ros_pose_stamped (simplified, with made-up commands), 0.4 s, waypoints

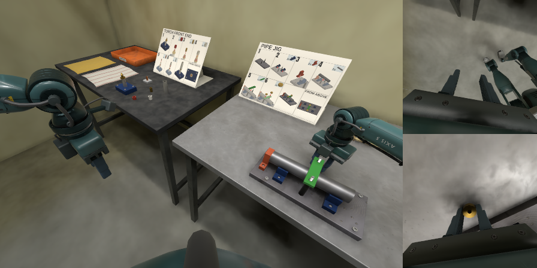R 514 -424 834, 0 -1 -100, -85 -53 1, 29. L 386 254 984, 0 0 -100, -65 -76 0, 46. Base. Head 0 41. Camera 113 0 1335, 75 0 -66, 0 -100 0
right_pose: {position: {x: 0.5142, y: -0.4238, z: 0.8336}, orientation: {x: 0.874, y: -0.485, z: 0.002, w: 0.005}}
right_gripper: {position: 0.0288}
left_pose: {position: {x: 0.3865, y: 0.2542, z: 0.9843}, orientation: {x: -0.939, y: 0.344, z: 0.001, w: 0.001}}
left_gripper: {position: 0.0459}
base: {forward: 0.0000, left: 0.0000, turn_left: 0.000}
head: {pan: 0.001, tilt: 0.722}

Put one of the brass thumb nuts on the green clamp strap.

right_pose: {position: {x: 0.5044, y: -0.4244, z: 0.8839}, orientation: {x: 0.871, y: -0.491, z: 0.003, w: 0.006}}
right_gripper: {position: 0.0000}
base: {forward: 0.0001, left: 0.0001, turn_left: 0.000}
